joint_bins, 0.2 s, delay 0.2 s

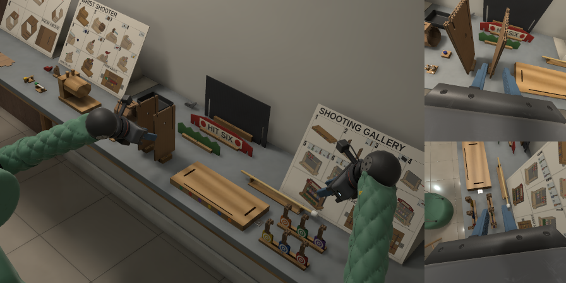R joints 67 53 -35 90 -76 95 -55, 831 -390 209, 18 64 -75, 98 -5 19, 29. L joints 56 42 -40 129 -147 96 51, 759 190 137, 82 -4 -57, -5 -100 0, 34. Torso joints 462. Base. Camera -215 -821 1124, 64 50 -58, 64 -77 4

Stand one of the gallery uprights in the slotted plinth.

128 128 128 128 128 128 128 67 126 126 125 119 123 119 125 78 128 128 128 128
